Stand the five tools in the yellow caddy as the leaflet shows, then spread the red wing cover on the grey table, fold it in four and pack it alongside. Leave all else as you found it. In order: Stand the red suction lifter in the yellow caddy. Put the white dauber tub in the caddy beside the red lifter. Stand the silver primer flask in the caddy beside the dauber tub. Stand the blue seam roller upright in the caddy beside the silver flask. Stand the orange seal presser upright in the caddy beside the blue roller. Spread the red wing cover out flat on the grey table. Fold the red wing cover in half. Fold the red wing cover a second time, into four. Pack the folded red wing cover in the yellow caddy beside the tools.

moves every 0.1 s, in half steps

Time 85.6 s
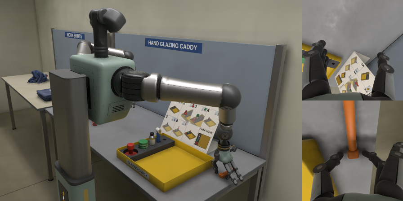C517 R590688535503600502562500422048t500466645i523599632m500532647r477599633e569567478 L472633671513598511535485593126t500576645i523426647m500426647r477426647e392542666

hold
hold
R498502498
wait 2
Rt500499500
R498504498t500502500i500503497m500498500
Rt500505500m500495500
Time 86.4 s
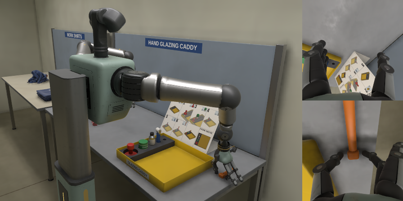C517 R590688535503600503562500422048t500467645i523599632m500532646r477599633e569568478 L472633671513598511535485593126t500576645i523426647m500426647r477426647e392542666

hold
hold
Rt500505500m500495500
Rt500505500
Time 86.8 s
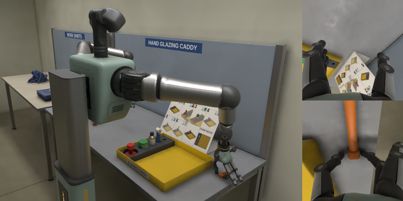C517 R590688535503600503562500422041t500469645i523599633m500528646r477599633e569568479 L472633671513598511535485593126t500576645i523426647m500426647r477426647e392542666

Rt500505500m500495500
Rt500505500m500496500
Rt500505500m500496500
Rt500505500m500496500
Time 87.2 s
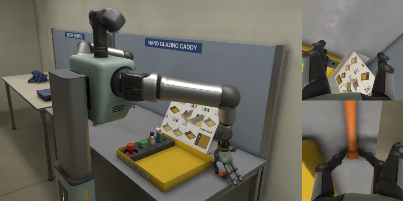C517 R590688536503600503562501422033t500472645i523599633m500523646r477599633e569568479 L472633671513598511535485593126t500576645i523426647m500426647r477426647e392542666

Rt500505500m500496500
Rt500505500m500496500
Rt500506500m500496500
Rm500495500
Rt500503499i500503497m500497499r500503497
Ri500502499r500502498
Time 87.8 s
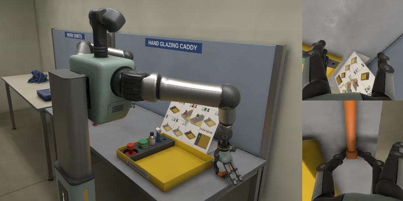C517 R590688536503600503562501422027t500474646i523599633m500519647r477598633e569568478 L472633671513598511535485593126t500576645i523426647m500426647r477426647e392542666

Ri500501499r500501499
Ri500501499r500501499
Ri500499501
Ri500497502
hold
